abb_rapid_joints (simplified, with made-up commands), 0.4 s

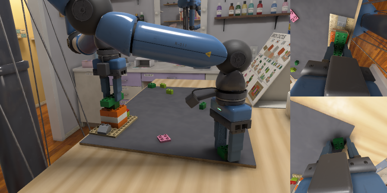R joints -6 33 43 0 -77 -17, 594 -161 27, 0 0 -100, 38 -92 0, 50. L joints -49 -9 116 1 -107 -53, 260 -7 112, 0 0 -100, -98 22 0, 30. Torso joints 832. Base. Camera 497 -671 321, -18 94 -29, 98 18 -5
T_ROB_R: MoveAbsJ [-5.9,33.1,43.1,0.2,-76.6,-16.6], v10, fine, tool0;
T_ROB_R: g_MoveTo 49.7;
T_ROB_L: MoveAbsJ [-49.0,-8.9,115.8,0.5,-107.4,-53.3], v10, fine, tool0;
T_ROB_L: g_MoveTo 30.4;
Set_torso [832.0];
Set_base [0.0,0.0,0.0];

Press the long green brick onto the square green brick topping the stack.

T_ROB_R: MoveAbsJ [-5.9,32.7,44.1,0.2,-77.2,-16.6], v10, fine, tool0;
T_ROB_L: MoveAbsJ [-48.9,-8.9,115.7,0.7,-107.4,-53.3], v10, fine, tool0;
T_ROB_L: g_MoveTo 0.2;
Set_base [0.0,0.1,0.0];
